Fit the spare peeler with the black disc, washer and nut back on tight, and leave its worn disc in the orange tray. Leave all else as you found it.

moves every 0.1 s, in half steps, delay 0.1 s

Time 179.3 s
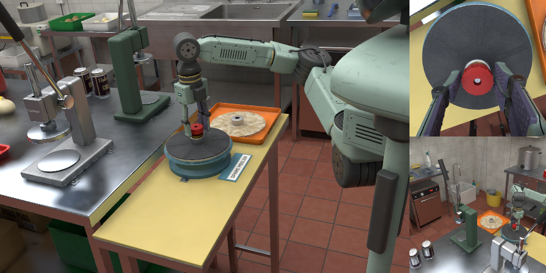C529 R477638517500600500577500564048e563602526

R500500500
hold
hold
hold
hold
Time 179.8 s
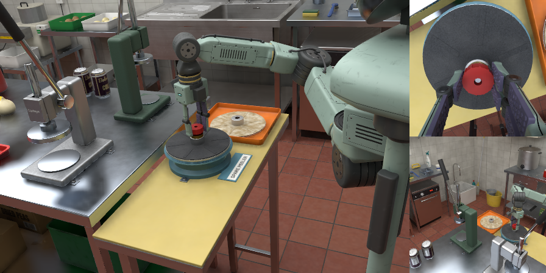C529 R477638517500600500577500564040e563602526

hold
R500500500500508500500
R500500500500546500500e506484496
R500500500500588500500
R502500501500606500500e510472491
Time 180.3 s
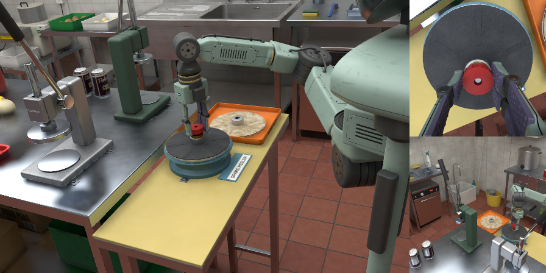C529 R477638517500600500585500552039e564601525

R502500501500612500500e511464487
R502500501500612500500
R500500500500610500500
R500500500500610500500e503492497
R500500500500610500500
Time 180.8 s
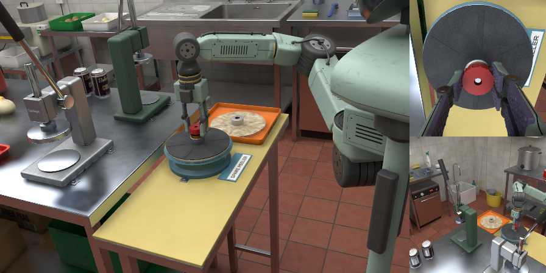C529 R477638517500600500593500463039e566593522

R500500500500610500500e502502501
R501500498500610500500
R501500498500608500500e499504502
R501500498500608500500
R501500498500612500500e499504502
